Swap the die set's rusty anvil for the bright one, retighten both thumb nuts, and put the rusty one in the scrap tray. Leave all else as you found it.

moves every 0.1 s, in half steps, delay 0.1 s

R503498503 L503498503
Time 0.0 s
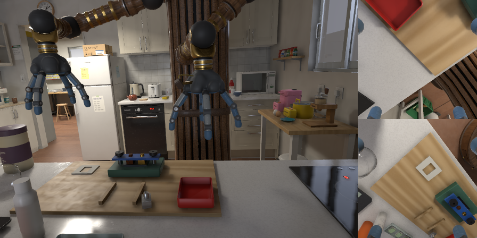C513 R387528446500600500600500498195t500390679i609500679m500609679r391500679e363442547 L519548426500600500400500502195t500610679i610500679m500390679r390500679e509484530

R503492503 L501492502
R503478503e500482497 L501478502e499480496
R501462502e502466496 L503464503e499462496
R501454502e502458496 L503456503e500454497
R503460503e502462496 L503462503e500456497
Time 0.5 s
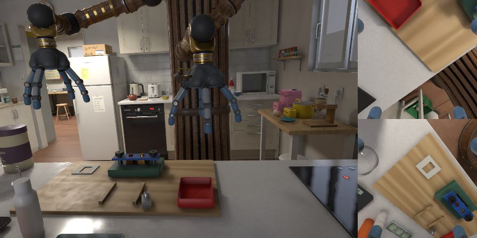C513 R387522446500600500600500498195t500390679i609500679m500609679r391500679e363438547 L519543426500600500400500502195t500610679i610500679m500390679r390500679e509480530

R503472503e502474496 L503474503e499470496
hold
hold
hold
hold
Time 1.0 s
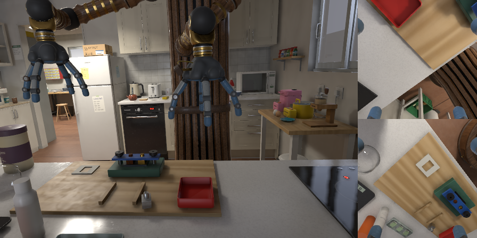C513 R387518446500600500600500498195t500390679i609500679m500609679r391500679e363432547 L519538426500600500400500502195t500610679i610500679m500390679r390500679e509474530

hold
Rt500504500i496500500m500496500r504500500 L519484511
Rt500510500i490500500m500490500r510500500 L538474521
Rt500511500i489500500m500489500r511500500 L564480538
Rt500509500i489500500m500489500r511500500 L586492549
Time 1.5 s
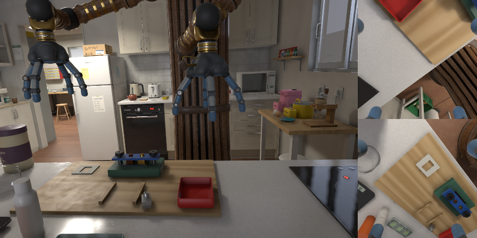C513 R387518446500600500600500498184t500398679i602500679m500602679r398500679e363432547 L524535429500600500400500502195t500610679i610500679m500390679r390500679e510475531

Rt500506500i489500500m500489500r511500500 L598498555e510514525
Rt500505500i489500500m500489500r511500500 L598500555e479480519
Rt500506500i489500500m500489500r511500500 L596500556e469470509
Rt500507500i489500500m500489500r511500500 L593500556e470470501
Rt500508500i489500500m500489500r511500500 L596500556e483482498
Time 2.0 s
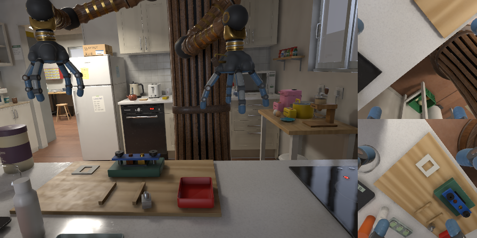C513 R387518446500600500600500498156t500409679i585500679m500585679r415500679e363432547 L550535443499600499400499502195t500610679i610500679m500390679r390500679e509476538

Rt500508500i489500500m500489500r511500500 L599500556e486480488
Rt500509500i490500500m500490500r510500500 L599500556e494492487
Rt500509500i496500500m500496500r504500500 L598500558e508508488
Rt500509500i496500500m500496500r504500500 L598500558e503498475
Rt500509500 L598500555e505498468
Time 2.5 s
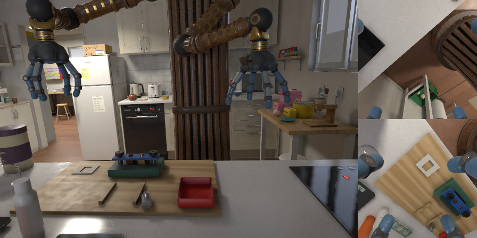C513 R387518446500600500600500498129t500423679i572500679m500572679r428500679e363432547 L576535458500600499400500502195t500610679i610500679m500390679r390500679e507474536

Rt500504500i487500499m500487499r513500499 L595500555e523518474
Rt500500499i499500500m500499500r501500500 L595500555e531528475
Rt500501500i502500500m500502500r498500500 L596500556e522510454
Rt500502500 L596500556e523504443
L596500556e529502433
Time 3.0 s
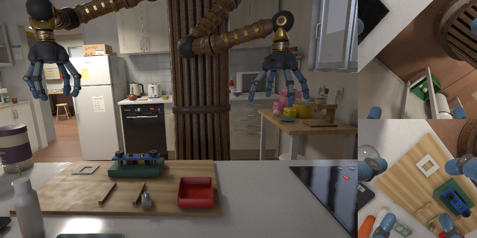C513 R387518446500600500600500498120t500429679i568500679m500568679r432500679e363432547 L602535473500600500400500502195t500610679i610500679m500390679r390500679e513477527

L595504555e531498424
L584530548e531500434
L567554539
L540564524
L517558512
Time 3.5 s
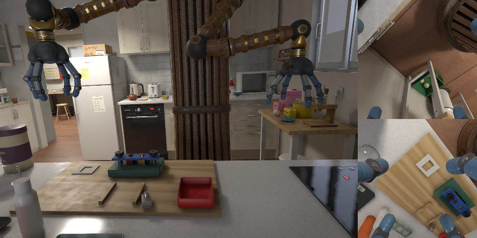C513 R387518446500600500600500498119t500430679i569500679m500569679r431500679e363432547 L623543485500600500400500502195t500610679i610500679m500390679r390500679e523479510

L507534505
L503510503
hold
L501500502
hold
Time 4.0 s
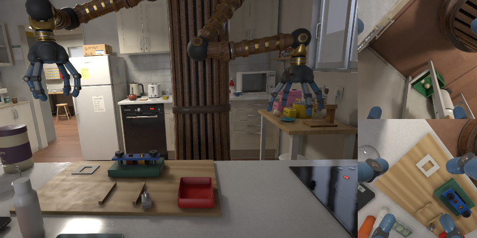C513 R387518446500600500600500498119t500430679i569500679m500569679r431500679e363432547 L624549486500600500400500502195t500610679i610500679m500390679r390500679e524481511

hold
R505496503
R507494505 L504500502
L505500503
hold
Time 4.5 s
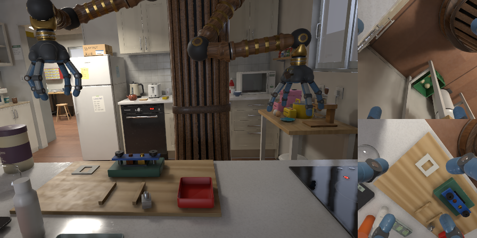C513 R388517447500600500600500498119t500430679i569500679m500569679r431500679e363432547 L624549486500600500400500502195t500610679i610500679m500390679r390500679e524481511

hold
L501500502
hold
R504498499
R507498492
R512496486498498501500e505512483
R515496480497498500500e508520481
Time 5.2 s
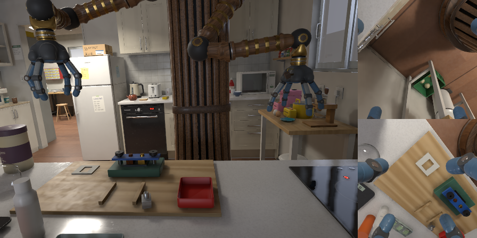C513 R388517445500600500600500498119t500430679i569500679m500569679r431500679e363432546 L624549486500600500400500502195t500610679i610500679m500390679r390500679e524481511

R518498475e510522477
R520498471497498500500e512524470
R524496466e514528466
R528498462497498500500e516530462
R533498458497498500500e519534459
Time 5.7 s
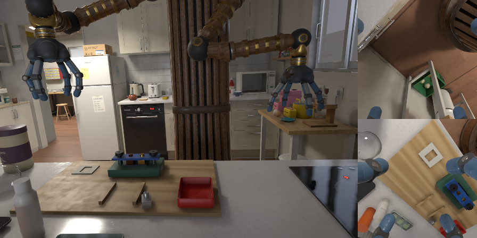C513 R393517437501600498600499500119t500430679i569500679m500569679r431500679e366438540 L624549486500600500400500502195t500610679i610500679m500390679r390500679e524481511

R537500457497498497500e525540457
R539500456497498497500e528542455
R545502457499498498500e532544451
R550506457499498498500e537546450
R553508457500498497500e542548451
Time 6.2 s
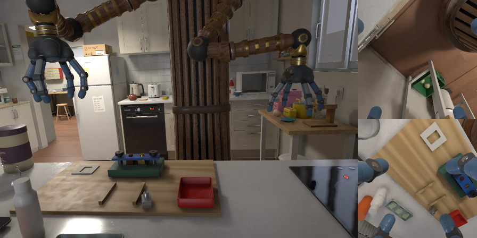C513 R404518424504600497600496502119t500430679i569500679m500569679r431500679e372449528 L624549486500600500400500502195t500610679i610500679m500390679r390500679e524481511

R556512461501498494500e547550450
R561516464501500494500e551552452
R565518469503500495500e556552452
R568522473506500495500e562552453
R573526480506500495500e566554457
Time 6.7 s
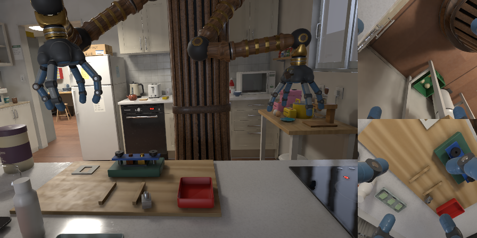C513 R419523413509600500600491503119t500430679i569500679m500569679r431500679e386463515 L624549486500600500400500502195t500610679i610500679m500390679r390500679e524481511

R577530484507500492500e570554462
R579532490507500492500e572552465
R583532495508502494500e576552470
R586530498506502495500e580552475
R587524500505504493500e582550481
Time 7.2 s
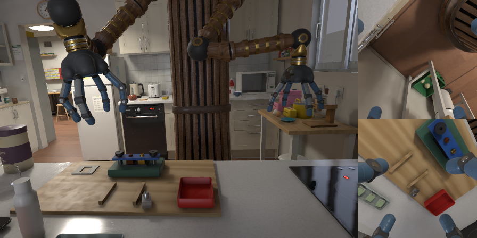C513 R441531410517598508599483501119t500430679i569500679m500569679r431500679e405477506 L624549486500600500400500502195t500610679i610500679m500390679r390500679e524481511

R587520500502506493500e581546486
R586514498499508496500e582544493
R581506499496510495500e581542499
R574502500493514495500e577540507
R564500500492518496500e575538514
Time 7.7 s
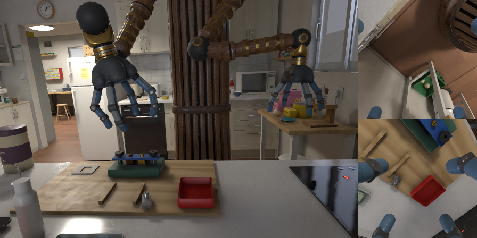C513 R464536409523597507597477493119t500430679i569500679m500569679r431500679e427491504 L625549486500600500400500502195t500610679i610500679m500390679r390500679e524481511

R554498503492520499500e575536520
R543500509493522501500e571534525
R532506518494524499500e565532530
R522512524496524501500e560530536
R514516530498524501500e556526537
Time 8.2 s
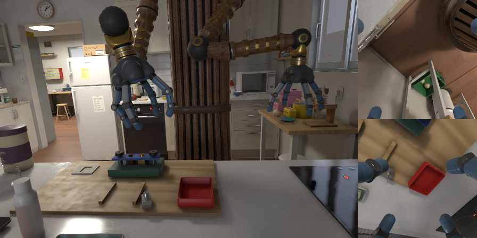C513 R475537410525597496593475475119t500430679i569500679m500569679r431500679e447501511 L625549486500600500400500502195t500610679i610500679m500390679r390500679e524481511

R505520535501524504500e550522540
R497522541502524506500e545520543
R491524546504524505500e539518546
R483528549505524506500e533516545
R477528552505522509500e529514546
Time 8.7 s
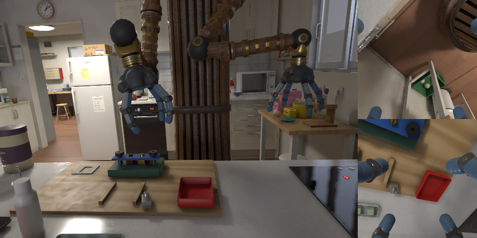C513 R474543421521597493586478453119t500430679i569500679m500569679r431500679e461507524 L625549486500600500400500502195t500610679i610500679m500390679r390500679e524481511

R476526553506520511500e525510544
R473526553508520509500e520508541
R470524552508520509500e516508539
R469522553506518511500
R469518551506516511500
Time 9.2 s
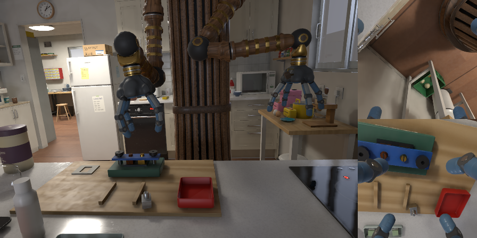C513 R466551435512599495576488436119t500430679i569500679m500569679r431500679e467511537 L625549486500600500400500502195t500610679i610500679m500390679r390500679e524481511

R471516547505514509500
R473514543505512509500
R474512538506510508500
R477508532505508506500
R480506526503508507500
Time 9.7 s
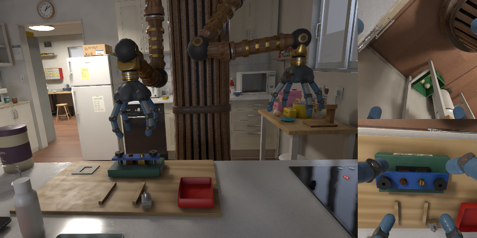C513 R457555446504600498568496427119t500430679i569500679m500569679r431500679e470512547 L625549486500600500400500502195t500610679i610500679m500390679r390500679e524481511

R486504521502506506500
R491502515503504503500
R498500510501502502500
hold
hold
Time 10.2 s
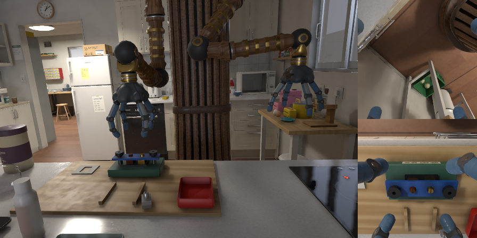C513 R454556450500600500565500424119t500430679i569500679m500569679r431500679e471512550 L625549486500600500400500502195t500610679i610500679m500390679r390500679e524481511

hold
hold
R500500503
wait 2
R500500500500506500500t500501500i499500500m500499500r501500500
R496502498500538500500t500506500i494500500m500494500r506500500
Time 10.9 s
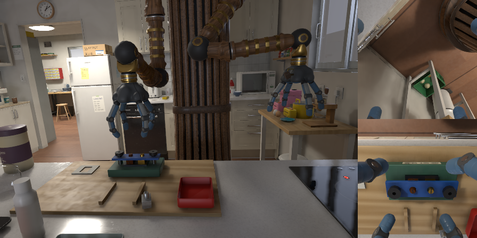C513 R454556450500600500565500424119t500430679i569500679m500569679r431500679e471512550 L625549486500600500400500502195t500610679i610500679m500390679r390500679e524481511

R491506495500570500500t500512500i488500500m500488500r512500500
R488508494500586500500t500512500i488500500m500488500r512500500
R488508494500588500500t500512500i488500500m500488500r512500500
R489508493498588501500t500513500i488500500m500487500r512500500
R488506492498588501500t500513500i487500500m500487500r513500500
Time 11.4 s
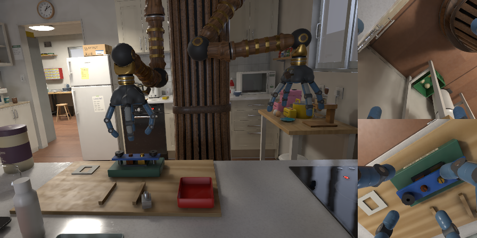C513 R451558449500600500509500400093t500444679i557500679m500557679r443500679e470512548 L625549486500600500400500502195t500610679i610500679m500390679r390500679e524481511

R488506494500586500500t500513500i487500500m500487500r513500500
R488508494500586500500t500513500i487500500m500487500r513500500
R489508493500588500500t500512500i487500500m500487500r513500500
R489508493498588501500t500504498i494500498m500494498r506500498
R488508494498588501500t500513494i481500492m500482492r519500492
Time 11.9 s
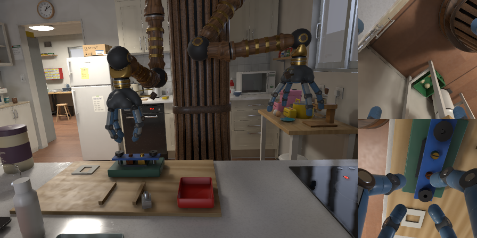C513 R448561446500600501432501427052t500465679i537500679m500537679r463500679e469512546 L625549486500600500400500502195t500610679i610500679m500390679r390500679e524481511

R489506496500588500500t500502500i496500500m500496500r504500500
R489506493499586498500t500507498i490500497m500490497r510500497
R489508493498586501500t500513494i482500490m500481490r518500490
R488508494498588501500t500499500i500500501m500500501r500500501
R488506494498588501500t500492505i510500506m500510506r490500506
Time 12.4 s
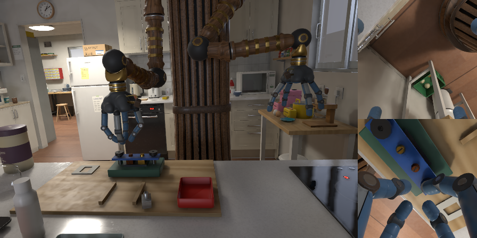C513 R444564444500600501400500502023t500477674i520500673m500520673r480500673e468512544 L625549486500600500400500502195t500610679i610500679m500390679r390500679e524481511

R488508494500588500500t500489506m500515508
R491508495500588500500
R489506493498588501500
R489506493498580501500
R495504497500550500500i501500500r499500500
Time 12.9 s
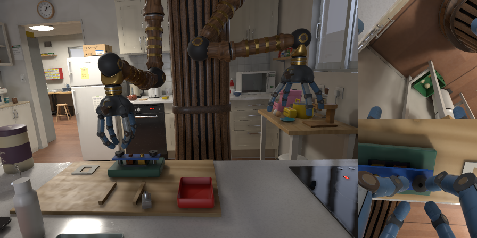C513 R441566442500600500436500577041t500469679i530500679m500530679r470500679e467511541 L625549486500600500400500502195t500610679i610500679m500390679r390500679e524481511

hold
hold
hold
R501518504
R501536504t500503500i497500500m500497500r503500500
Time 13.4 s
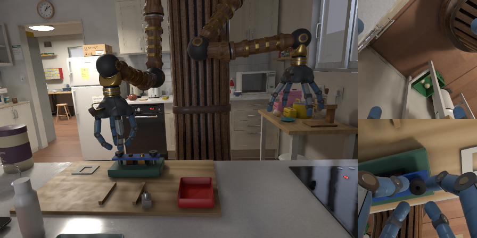C513 R440567441500600501454499589041t500469679i531500679m500530679r469500679e467511541 L625549486500600500400500502195t500610679i610500679m500390679r390500679e524481511

R501536504t500505500i495500500m500495500r505500500
R501524502t500505500i494500500m500495500r506500500
R503514503t500506500i494500500m500495500r506500500
Rt500502499i497500499m500498499r503500499
Rt500506497i492500496m500492496r508500496
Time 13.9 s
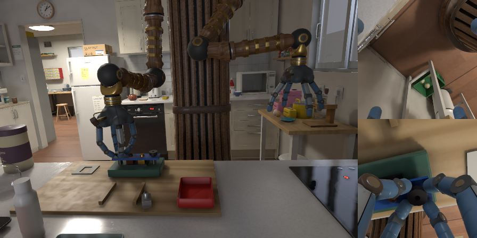C513 R440575441500600501454499589031t500475679i525500679m500525679r475500679e467511542 L625549486500600500400500502195t500610679i610500679m500390679r390500679e524481511

Rt500509495i486500493m500486493r513500493
R501496502498494501500t500510495i485500492m500485493r514500493
R501496502498462501500t500508496i488500494m500490495r510500495
R501496502499426498500
R501496502500410500500t500508496i488500494m501489495r511500495
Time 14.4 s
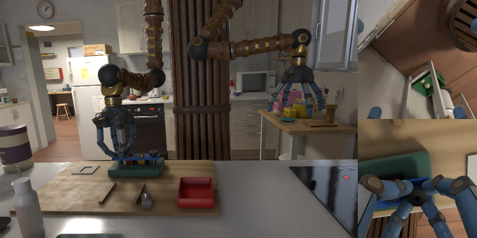C513 R440575441500600500443500582025t500477678i523500678m500522678r478500678e467511542 L624549486500600500400500502195t500610679i610500679m500390679r390500679e524481511

R501496502500408500500t500510495i486500492m501487493r513500493
R501496502500408500500t500511494i484500491m501485492r515500492
R501496502500408500500
R501494502500410500500t500511495
R501494502500410500500
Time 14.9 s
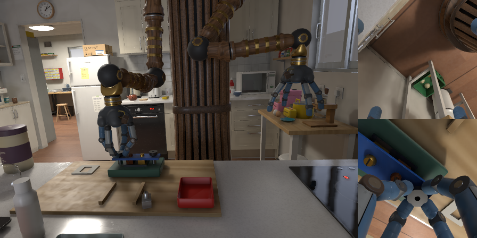C513 R440575441500600500400500510025t500478678i523500678m500522677r478500678e467511542 L625549486500600500400500502195t500610679i610500679m500390679r390500679e524481511

R501496502500408500500
R501496502500408500500
R501494502500408500500
R503496503500408500500
R504496502500408500500
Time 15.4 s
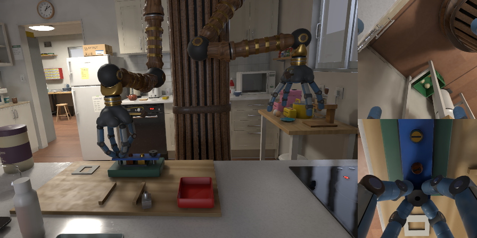C513 R440575441500600500429500430025t500478678i523500678m500522678r478500678e467511542 L625549486500600500400500502195t500610679i610500679m500390679r390500679e524481511

R504494502500408500500
R503496503500410500500
R503496503500410500500
R503494503500408500500
R503496503500408500500
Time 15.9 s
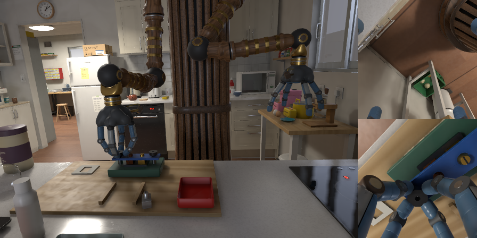C513 R440575441500600500508500400025t500478678i523500678m500522678r478500678e467511542 L624549486500600500400500502195t500610679i610500679m500390679r390500679e524481511

R503496503500408500500
R503494503500408500500i484499492
R503496503500408500500
R503496503500410500500
R503494503500410500500
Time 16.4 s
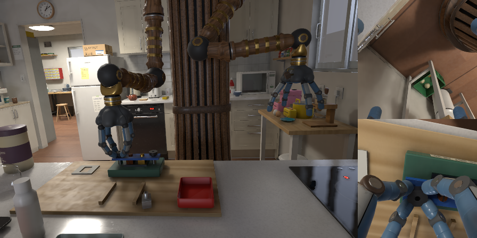C513 R440575441500600500582500443024t500478678i523500678m500522678r478500678e467511542 L624549486500600500400500502195t500610679i610500679m500390679r390500679e524481511

R503496503500408500500
R503496503500408500500
R503494503500408500500
R503496503498408501500
R503496503498408501500t500506497i491500496m500491496r508500496
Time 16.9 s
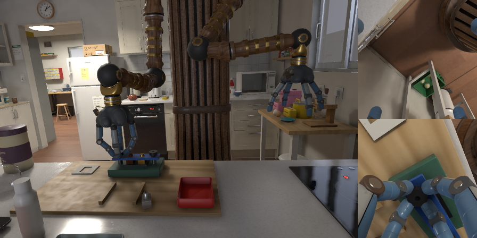C513 R440575441500600500596500527025t500478678i523500678m500522678r478500678e467511542 L624549486500600500400500502195t500610679i610500679m500390679r390500679e524481511

R503494503500408500500t500501500i499500500m500499500r501500500
R501496502500418500500t500499500i501500500m500501500r499500500
R500496503500452500500t500499500i501500500m500502500r499500500
Rt500498499i502500499m500502499r498500499
R501498502t500498499i502500499m500502499r498500499
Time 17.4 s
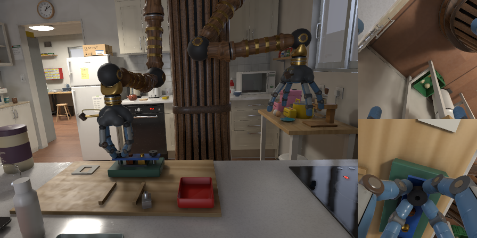C513 R440575441500600500553500585029t500476679i524500679m499524678r476500678e467511542 L625549486500600500400500502195t500610679i610500679m500390679r390500679e524481511

Rt500497499i503500499m500503499r497501499
Ri503500500m500502500
R503496503500508500500t500498501m501502501r498500501
R503494503500542500500i502500501m501502501r498500501
R501492502500576500500t500499501m500502501
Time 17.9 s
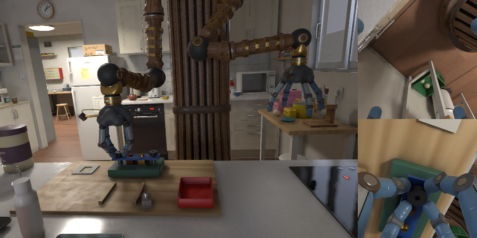C513 R440574441500600500555500584035t500472678i528500678m500527677r473500678e467511542 L625549486500600500400500502195t500610679i610500679m500390679r390500679e524481511

R501492502500590500500
R501496502500592500500m500501501
R501498502500592500500
R501498502500592500500
R503498503500590500500
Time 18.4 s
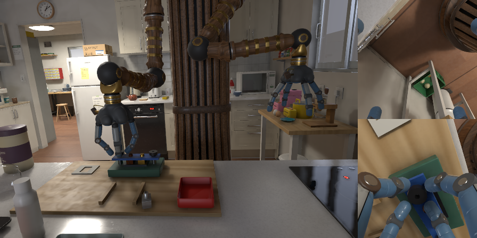C513 R440573441500600500598500518038t500471679i529500679m500529679r472500678e467511542 L625549486500600500400500502195t500610679i610500679m500390679r390500679e524481511

R503498503500590500500
R501498502500592500500
R501498502500592500500
R501498502500590500500
R501498502500590500500
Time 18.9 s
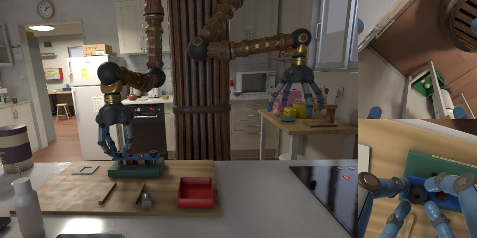C513 R440573441500600500576500436038t500471679i529500679m500529679r471500678e467511542 L625549486500600500400500502195t500610679i610500679m500390679r390500679e524481511

R501498502500592500500
R501498502500592500500
R501498502500592500500
R501498502500592500500
R503498503500590500500
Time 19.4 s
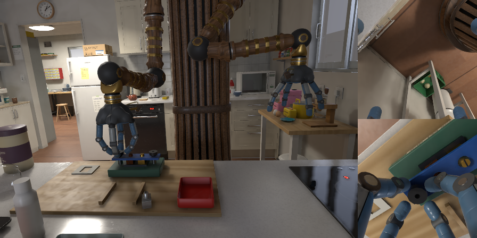C513 R440573441500600500499500400038t500471679i529500679m500529679r471500678e467511542 L625549486500600500400500502195t500610679i610500679m500390679r390500679e524481511

R503498503500590500500
R501498502500592500500
R501498502499592498500
R501498502499590498500
R501498502500590500500
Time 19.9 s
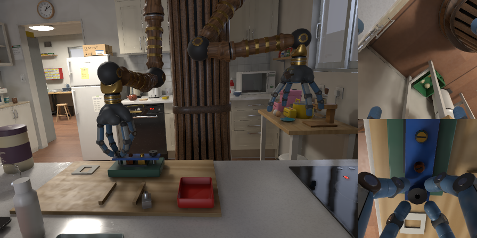C513 R440573441500600500422500437038t500471679i529500679m500529679r471500678e467511542 L625549486500600500400500502195t500610679i610500679m500390679r390500679e524481511

R501498502500592500500
R501498502498592501500
R501498502498590501500
R503498503500590500500
R503498503500592500500
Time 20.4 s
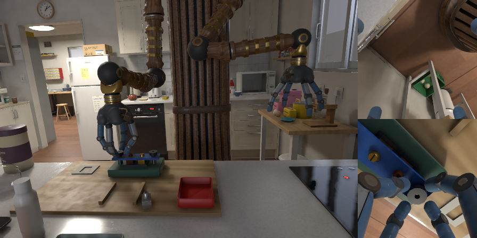C513 R440573441500600500402500519038t500471679i529500679m500529679r471500678e467511542 L625549486500600500400500502195t500610679i610500679m500390679r390500679e524481511

R501500502500592500500t500505500i496500501m500495500r504500501
R501504502500590500500
R501506502500580500500t500506500i495500500m500494500r505500500
R503502503500546500500t500502499i497500498m500497499r503500499
Rt500505497i492500496m500493496r507500496
